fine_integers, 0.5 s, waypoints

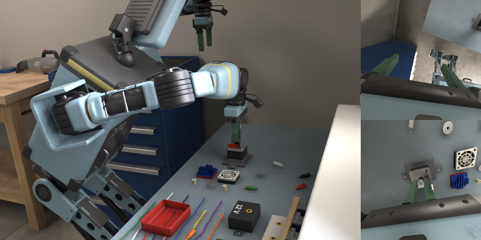R 508 54 86, 0 0 -100, -10 -99 0, 16. L 309 417 342, 0 0 -100, 0 -100 0, 110. Base. Camera 783 -1174 599, -34 88 -33, 94 33 -9
50788,5355,8644,-31358,1584,62,1618,30860,41659,34201,-31407,-12,-22,11000,0,0,0

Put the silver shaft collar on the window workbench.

50768,5353,12063,-31360,1600,73,1117,30864,41661,34199,-31405,-11,-20,11000,1,-10,0
